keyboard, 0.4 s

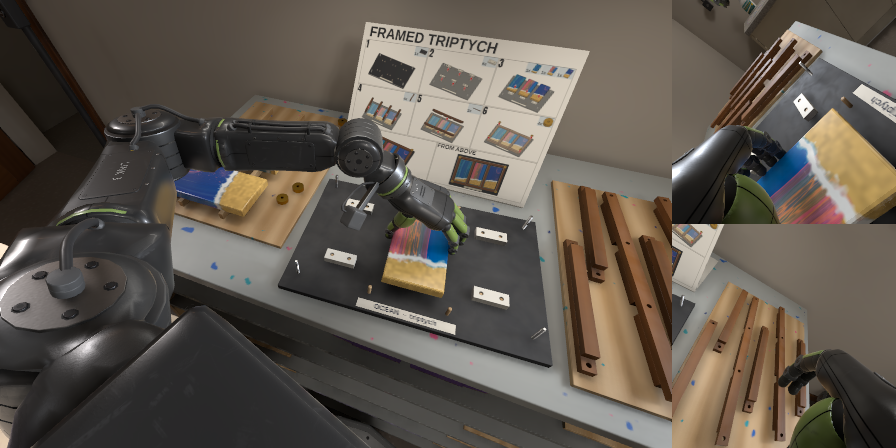R 461 285 99, -1 100 0, 60 1 80, 66, tips 15 6 124, 24 87 125, 6 87 126, -10 40 66, -21 39 60. L 159 450 338, 18 98 11, -93 13 35, 95, tips 16 16 121, 21 -94 125, 4 -94 126, -12 -89 122, -27 -91 109. Base. Head 37 50. Camera 496, 0 77 64, 100 0 0

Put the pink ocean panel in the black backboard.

R> x1 L> f9 x15
